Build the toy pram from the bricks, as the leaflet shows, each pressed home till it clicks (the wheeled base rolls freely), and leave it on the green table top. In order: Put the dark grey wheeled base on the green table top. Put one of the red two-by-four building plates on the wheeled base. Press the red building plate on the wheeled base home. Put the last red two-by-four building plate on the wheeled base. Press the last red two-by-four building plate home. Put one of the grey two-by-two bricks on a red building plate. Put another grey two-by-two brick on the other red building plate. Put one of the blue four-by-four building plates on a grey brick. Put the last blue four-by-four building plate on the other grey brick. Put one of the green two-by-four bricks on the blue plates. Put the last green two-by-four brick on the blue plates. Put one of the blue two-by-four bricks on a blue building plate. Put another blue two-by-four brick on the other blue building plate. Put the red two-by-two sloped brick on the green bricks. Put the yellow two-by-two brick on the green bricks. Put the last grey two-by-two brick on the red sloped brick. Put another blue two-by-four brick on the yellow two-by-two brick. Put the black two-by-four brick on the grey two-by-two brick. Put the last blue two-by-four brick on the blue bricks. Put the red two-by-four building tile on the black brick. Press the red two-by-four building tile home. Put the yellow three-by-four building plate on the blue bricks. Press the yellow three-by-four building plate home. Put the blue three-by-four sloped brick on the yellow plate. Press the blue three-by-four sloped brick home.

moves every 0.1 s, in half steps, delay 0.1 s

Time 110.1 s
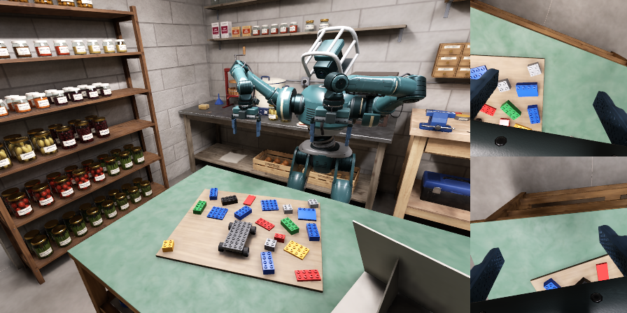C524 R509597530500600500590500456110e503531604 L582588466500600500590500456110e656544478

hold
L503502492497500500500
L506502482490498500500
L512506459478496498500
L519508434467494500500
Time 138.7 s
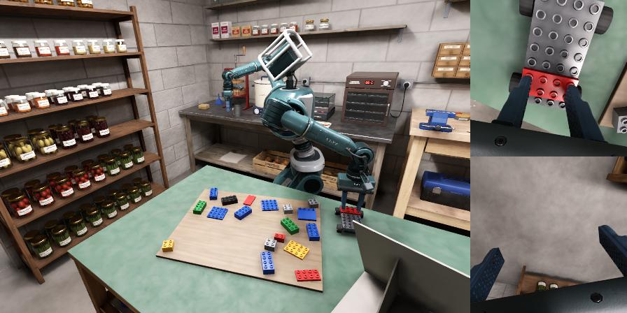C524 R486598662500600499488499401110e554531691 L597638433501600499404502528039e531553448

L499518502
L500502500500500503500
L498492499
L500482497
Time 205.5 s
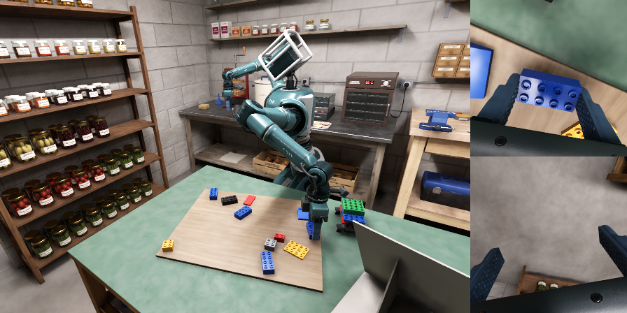C524 R486597661500600500488500401110e554531691 L558642412500600500492500400062e509555459

L537408524500464500500
L557418537501444498500
L575450547501428498500
L588482554501418498500
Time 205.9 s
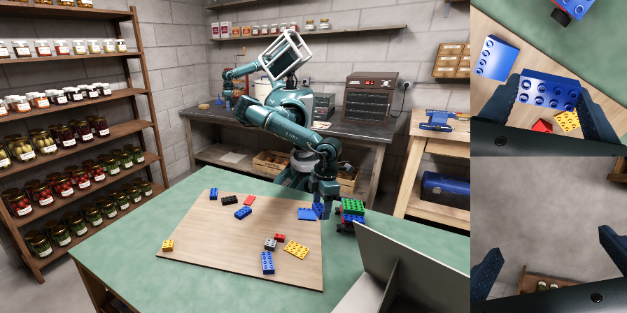C524 R486597661500600500488500401110e554531691 L565625417501600499515499401062e508551462

L594500559501412498500
L593502560500410497500
L588502556498414499500
L582500552498422499500
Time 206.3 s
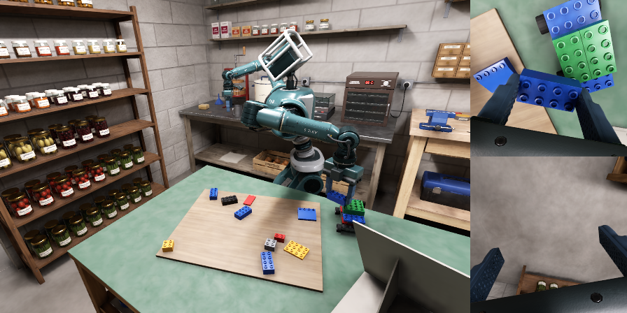C524 R486597661500600500488500401110e554531691 L584622429501600499570499428062e514555456

L566502539500440500500
L546504529501458498500
L523516516501476498500
L509528507
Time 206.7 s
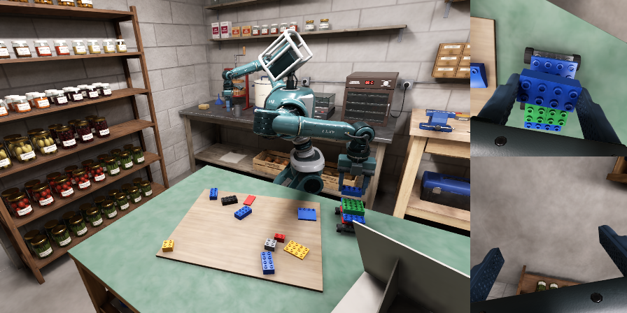C524 R486597661500600500488500401110e554531691 L598622437502600499594498466062e523560449

L502532501500498500500
L500528500
L498516499
hold
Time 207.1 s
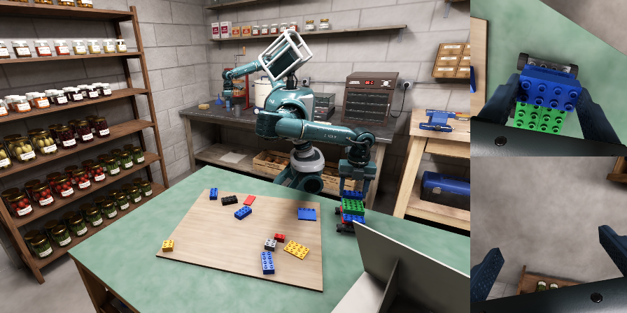C524 R486597661500600500488500401110e554531691 L599628438502600499596498471062e524561448

L500500500
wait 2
L500500500499500502500
L501502498
L501502498499500502500
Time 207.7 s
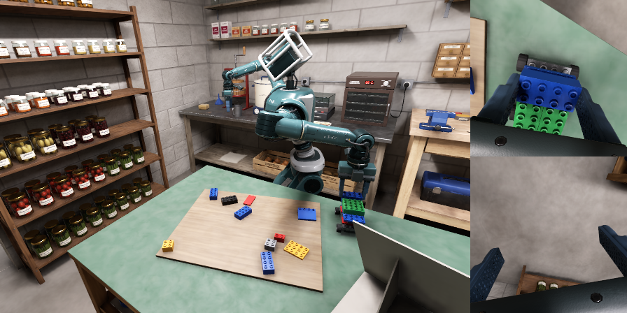C524 R486597661500600500488500401110e554531691 L599629438502600499596498471062e525561448

L500504497
L500504497
L498506499
L497506500
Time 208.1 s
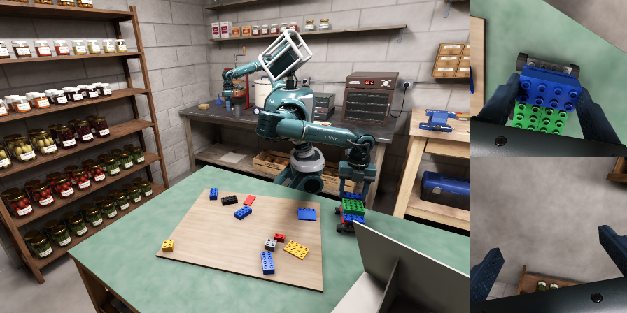C524 R486597661500600500488500401110e554531691 L599630438501600498596498471062e525561448

L496506499
L496506499
hold
hold
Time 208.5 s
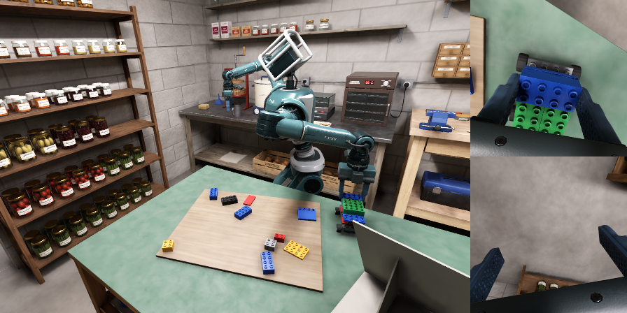C524 R486597661500600500488500401110e554531691 L599631438501600498596498471062e525561448

L499512502502500501500
L500522503
L500530503
L499536502503500502500
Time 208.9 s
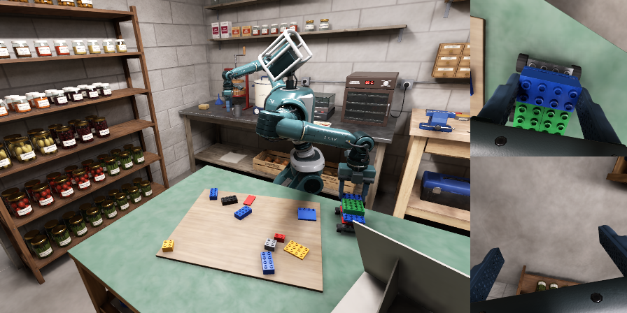C524 R486597662500600500488500401110e554531691 L599631438502600498596498470062e525561448

hold
hold
L497532500
hold
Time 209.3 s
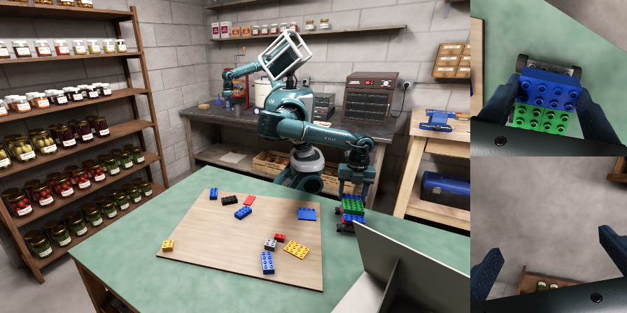C524 R486598662500600500488499401110e554531691 L599632438501600498595499470062e526561448

hold
hold
L498516499502500501500
L500504497500500500511
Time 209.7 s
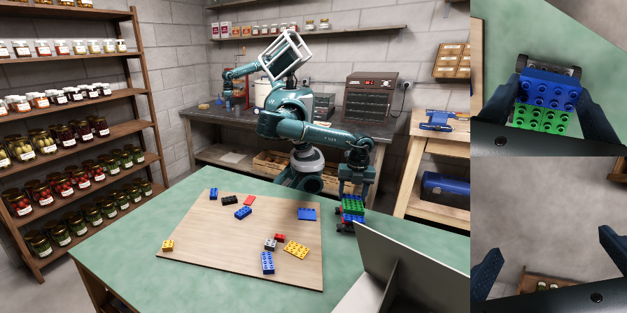C524 R486598662500600499488499401110e554531691 L599632438501600498595498470062e526561448

L500502497
L500500500
hold
L502496501
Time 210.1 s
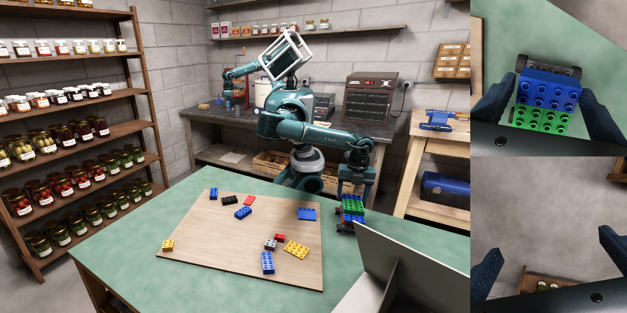C524 R486597661500600500488500401110e554531691 L599632438501600498596498470073e525561448

L500482500
L498466499
L489456491500504500500
L474460482500512500500
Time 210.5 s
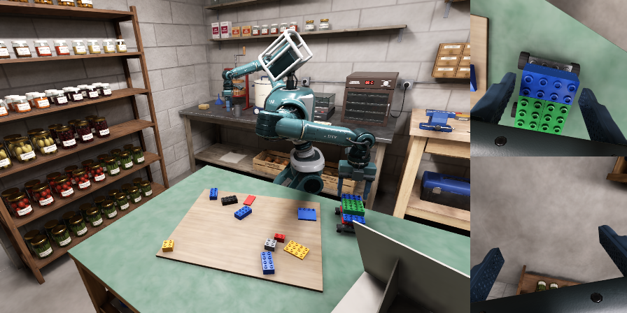C524 R486597661500600500488500401110e554531691 L598627437501600498595498470073e525561448

L447476464500524500500
L423492449500534500500
L403500436501540498500
L393500429501544498500
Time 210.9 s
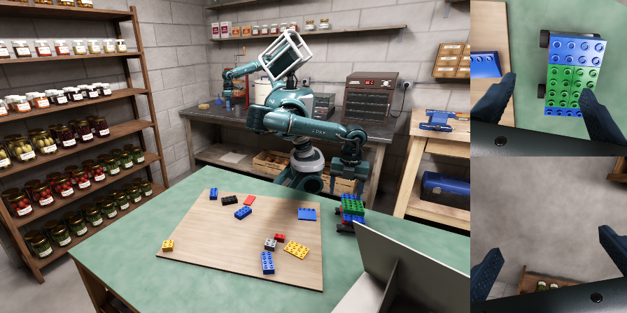C524 R486597661500600500488500401110e554531691 L586623429501600498588498453073e517557453

L390502426500548500500
L390506426502548501500
L390516426502548501500
L390528426499548502500
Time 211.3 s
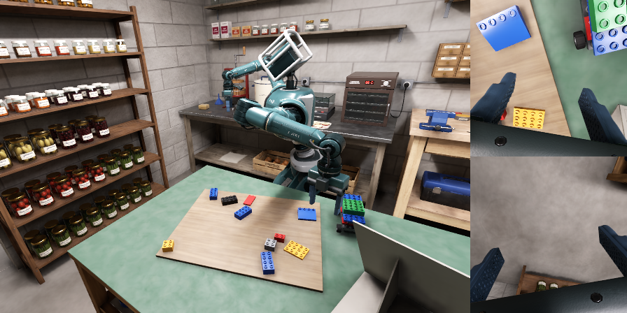C524 R486597661500600500488500401110e554531691 L563623414501600500567499426073e507553461

L389534425499548502500
L389536425499546502500
L390536426500546500500
L393536426500546500500
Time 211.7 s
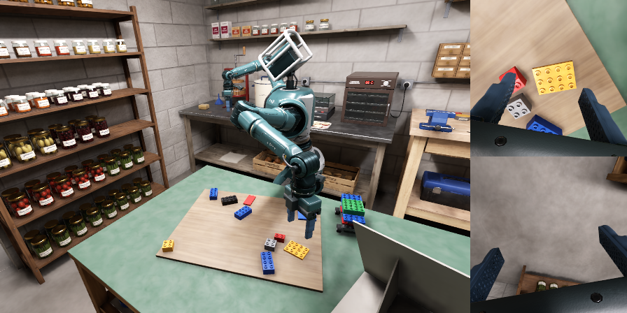C524 R486597661500600500488500401110e554531691 L540631398501600499539499408073e505556462

L401532432500544503500
L415528440500538503500
L438520456499528502500
L462514470499516502500
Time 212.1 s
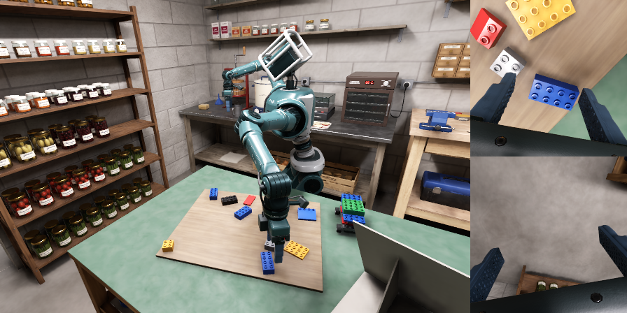C524 R486597661500600500488500401110e554531691 L520637385501600500509500400073e508563457

L484506485499508502500
L497502495
hold
hold
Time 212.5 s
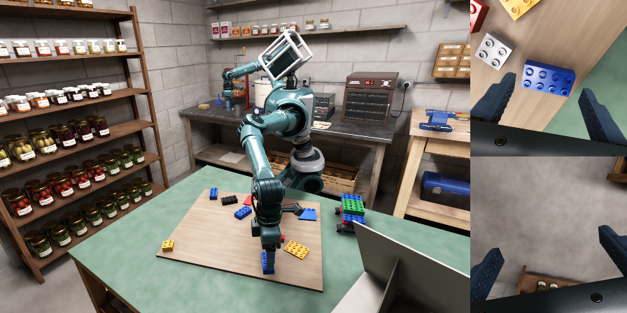C524 R486597661500600500488500401110e554531691 L516638382500600500504500400073e510566455

L500508500
L502518501500502500500
L502528501
L502534501500502500500
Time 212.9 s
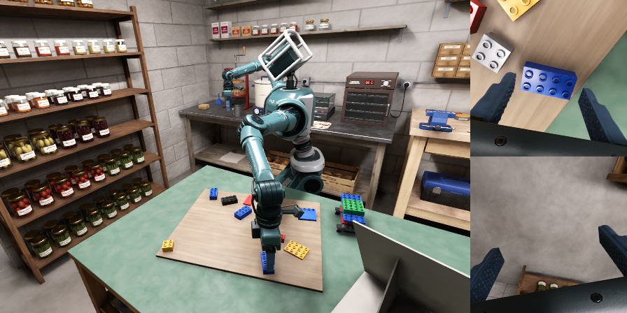C524 R486597661500600500488500401110e554531691 L516641382500600500503500400073e510567455

L500530500
L500520500500500500479
L500510500
hold
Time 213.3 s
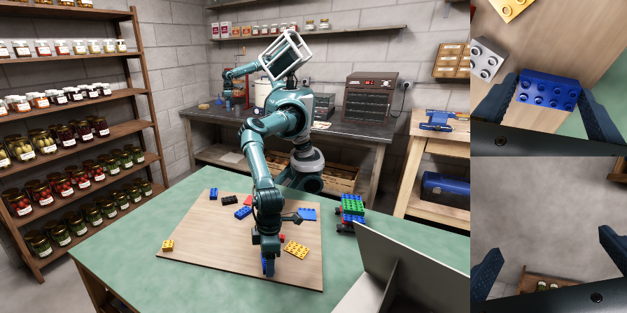C524 R486597661500600500488500401110e554531691 L516646382500600500503500400065e511570454

hold
L500498500500500500490
L500486500500500500490
L500468500
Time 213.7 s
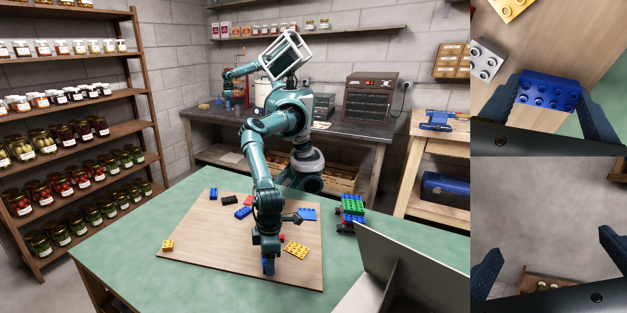C524 R486597661500600500488500401110e554531691 L517646382500600500503500400062e511570454

L508454503500496500500
L521450509500490500500
L546458519500478500500
L569470529501466498500
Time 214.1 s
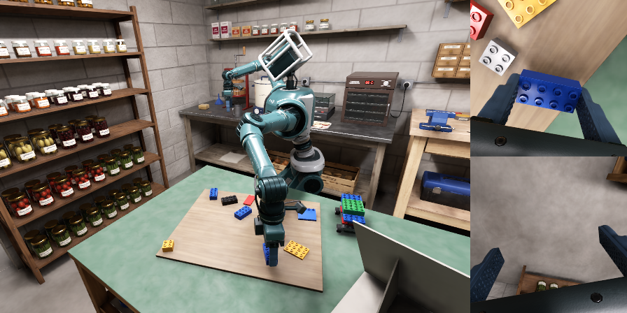C524 R486597661500600500488500401110e554531691 L519636383500600500508500400062e510565456

L593474537501456498500
L608472544501450498500
L615470548501446498500
L615472548501444498500
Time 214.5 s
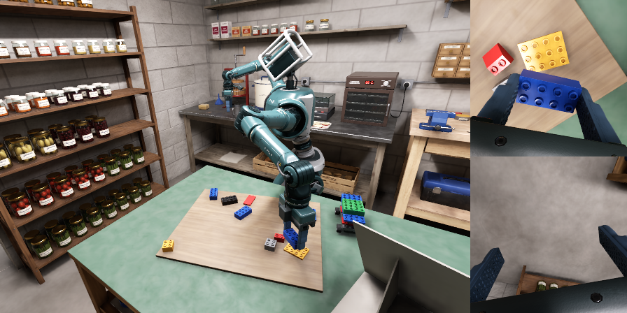C524 R486597661500600500488500401110e554531691 L539630392500600500539500408062e508559458

L617472546501444498500
L617472546501444498500
L617476546500444497500
L614482546498444499500
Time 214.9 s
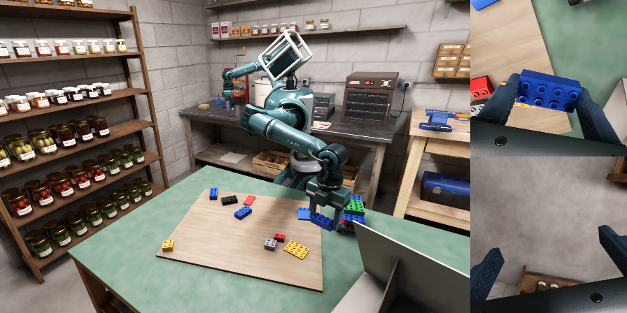C524 R486597661500600500488500401110e554531691 L564624401501600500573499431062e512558456

L608490544500448500500
L600498541501452498500
L579502532501462498500
L557504522500474500500
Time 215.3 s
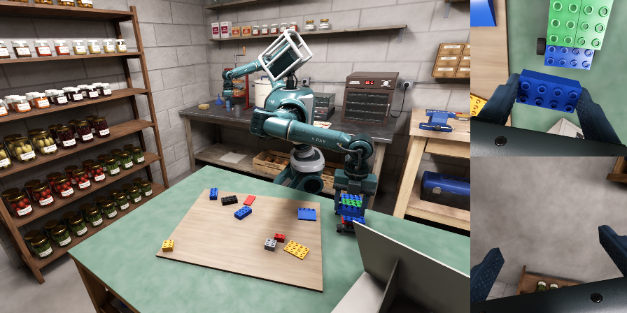C524 R486597661500600500488500401110e554531691 L586622411501600500593499462062e520560450

L530516511500486500500
L512528504
L500532500
L500528500
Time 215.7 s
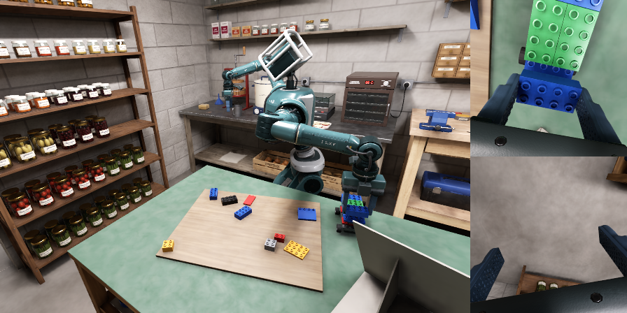C524 R486597661500600500488500401110e554531691 L591626413501600500596499470062e525563448

L500516500
hold
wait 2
L501500506
L501502508499500502500
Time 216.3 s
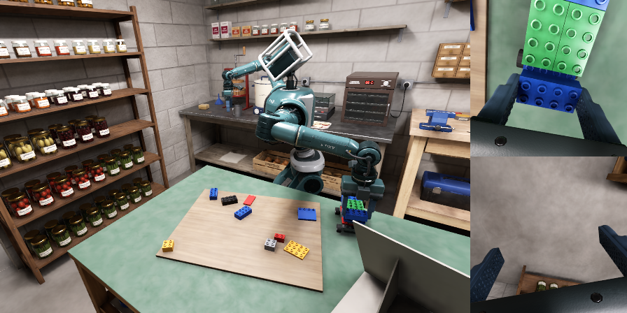C524 R486597661500600500488500401110e554531691 L591629413501600500595499470062e525563448

L501504508
L502504507
L501504506
L500504503
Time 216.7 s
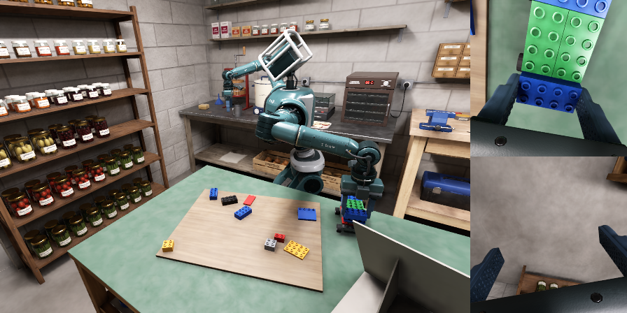C524 R486597661500600500488500401110e554531691 L591630414501600499595499470062e525563448

L499506502
L496508502
hold
hold
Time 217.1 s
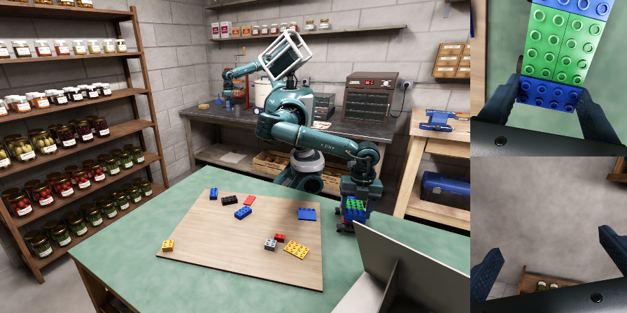C524 R486597661500600500488500401110e554531691 L591631415501600499596499470062e525563448

hold
hold
hold
L499512502
L499522502
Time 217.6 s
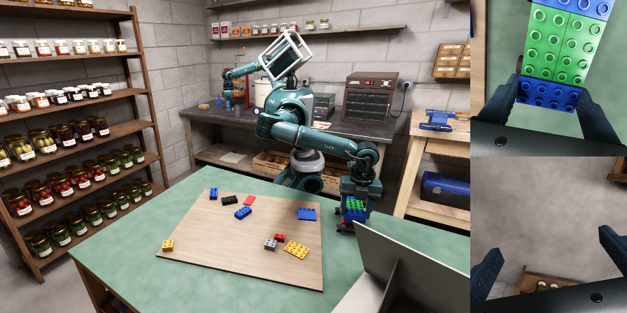C524 R486597661500600500488500401110e554531691 L591631415501600499596499470062e524563448

L499530502502500501500
L497534500503500502500
L497532500
hold
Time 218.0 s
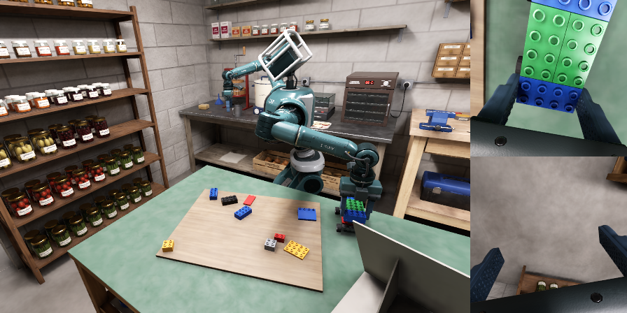C524 R486597662500600500488499401110e554531691 L591632415501600499595499470062e525563448

hold
L498516499
L498504499500498500511
L498500499
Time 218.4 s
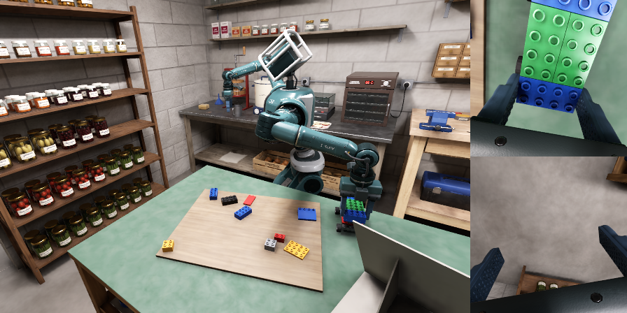C524 R486598662500600500488500401110e554531691 L591632415501600499595499470062e525563448

L501500498500500500500
hold
L500496500
L500484500
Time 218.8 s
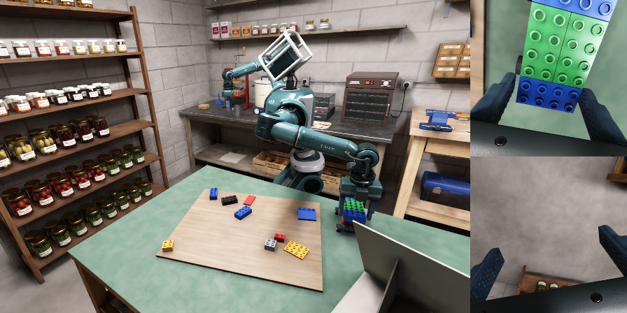C524 R486597661500600500488500401110e554531691 L591632415501600499596499471073e525563448

L497470500
L490458500
L477456497500500500468
L452472496502502501500
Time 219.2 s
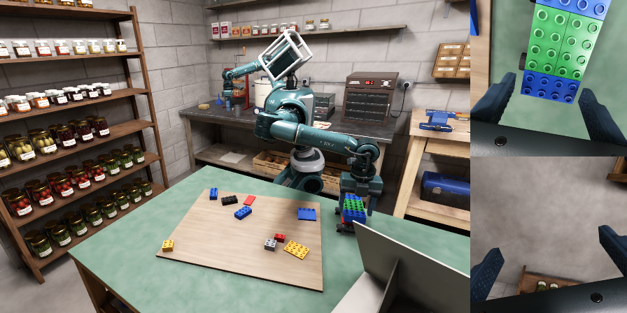C524 R486597661500600500488500401110e554531691 L591626415501600499596499471073e523562449

L427488493
L403498490500502500500
L387504488501504498500
L380518487
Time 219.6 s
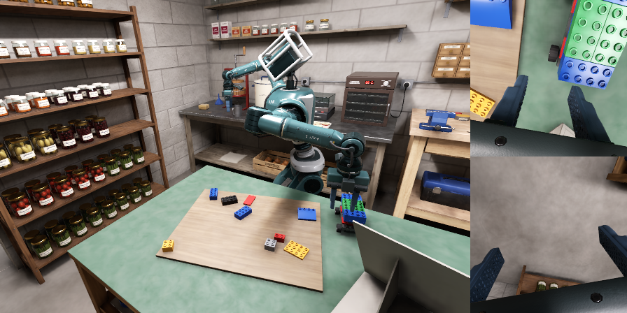C524 R486597661500600500488500401110e554531691 L577622413501600499595499469043e514558455

L382532488502504501500
L382544488
L383550487502504501500
L392548489500504500500
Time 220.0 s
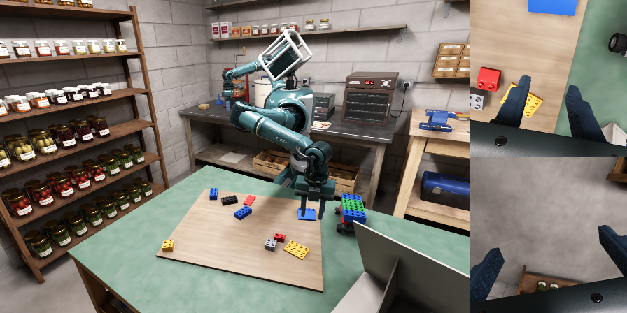C524 R486597661500600500488500401110e554531691 L552628411501600500594499467041e502557465

L408542491
L434528494
L461518495502502501500
L482508496
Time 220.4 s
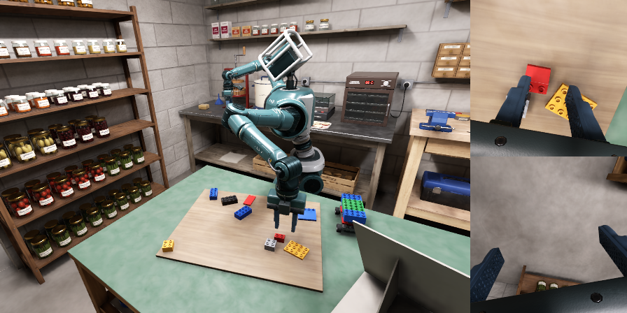C524 R486597661500600500488500401110e554531691 L533637408501600499594499465041e496560470

L496502499
hold
hold
L499508502499496502500
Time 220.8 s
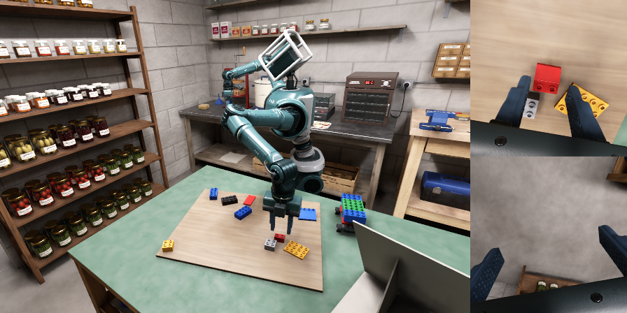C524 R486597661500600500488500401110e554531691 L530638408500600500594500465041e496560470

L497518500500494500500
L497528500500494500500
L498534499
L500530500
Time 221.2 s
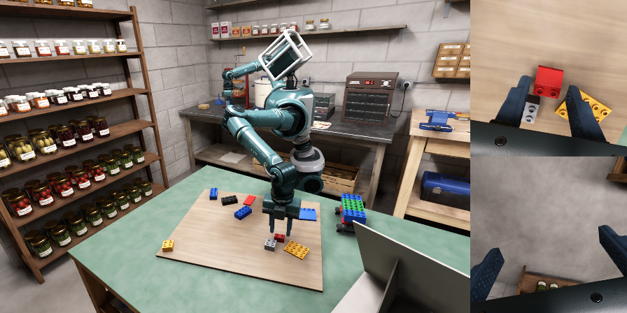C524 R486597661500600500488500401110e554531691 L530641408500600500595500467041e496561470

L500518500498500499479
L500508500
hold
hold
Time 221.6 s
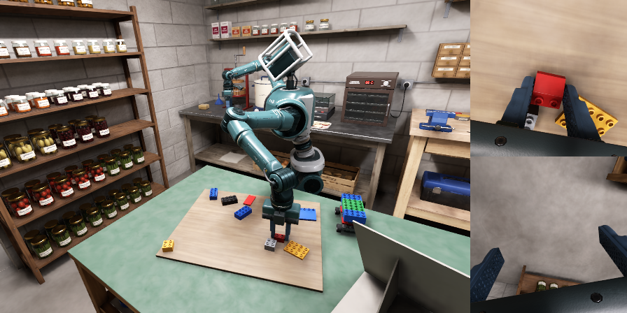C524 R486597661500600500488500401110e554531691 L530646408500600499595499468031e496563469

L500498500502500501490
L500486500502500501490
L502470501500500500500
L505454504500506500500
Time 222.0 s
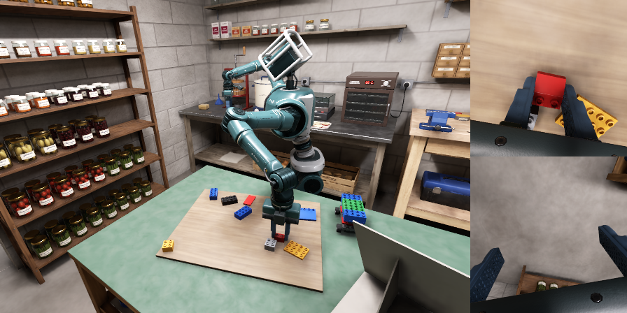C524 R486597661500600500488500401110e554531691 L530645408500600500595500468030e496563469

L510448503500516500500
L523460506500534500500
L538472510500554500500
L551478512500570500500
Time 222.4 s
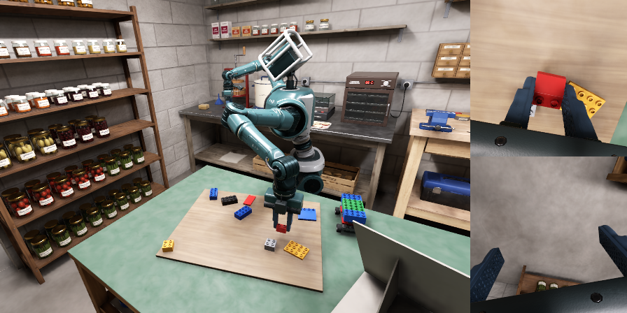C524 R486597661500600500488500401110e554531691 L532635409500600500590500457030e496558471

L559476513499582502500
L564474515499588502500
L564474515498590499500
L563474514498590499500
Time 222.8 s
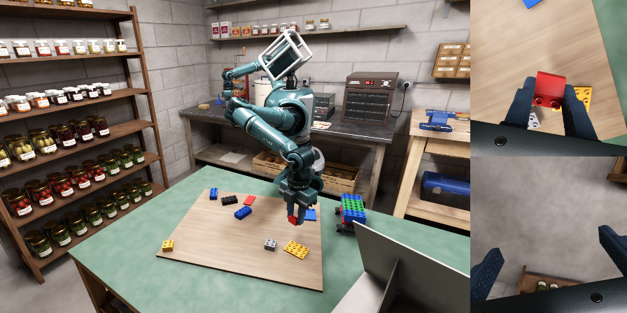C524 R486597661500600500488500401110e554531691 L544630412500600500554500416030e500553468

L563474514500590500500e532466485
L564474515500590500500
L563476517500590500500
L563482517500590500500
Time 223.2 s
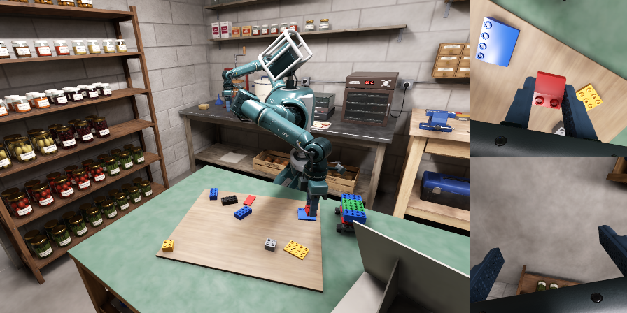C524 R486597661500600500488500401110e554531691 L557625415500600500492500400030e507546465

L562490515500590500500
L563496514498590499500
L563498514497588500500
L564500515500588500500
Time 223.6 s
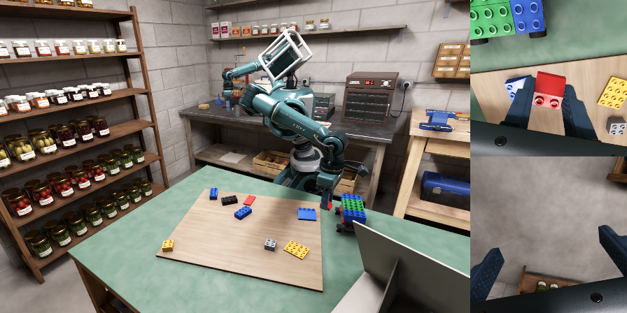C524 R486597661500600500488500401110e554531691 L570622418501600500434501425030e514542462

L564500515500590500500
L563500514500590500500
L560500514500588500500
L553502514498578499500
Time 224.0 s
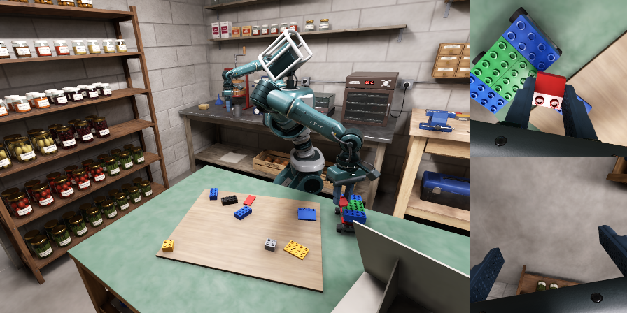C524 R486597661500600500488500401110e554531691 L584622422501600500402501479030e524539458

L544502512498564499500e525508484
L531508509500544500500e511520483
L518512504500526500500e507522485
L507510501500512500500
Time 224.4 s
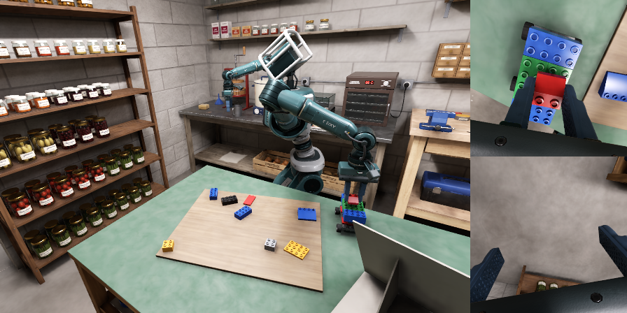C524 R486597661500600500488500401110e554531691 L593623424502600500403502525030e530539455

hold
hold
hold
L499502494
L497504490
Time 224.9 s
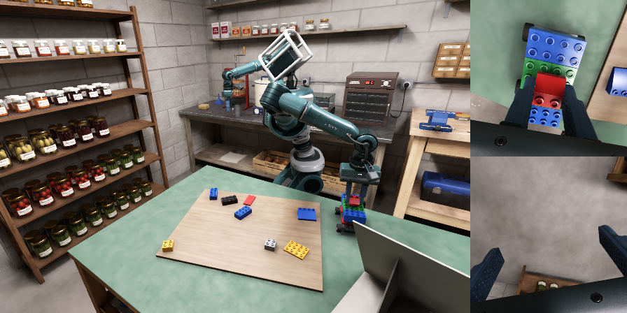C524 R486597661500600500488500401110e554531691 L594624424502600500405502530030e530541454

L497504490
L499504492
L499506494
L500508497
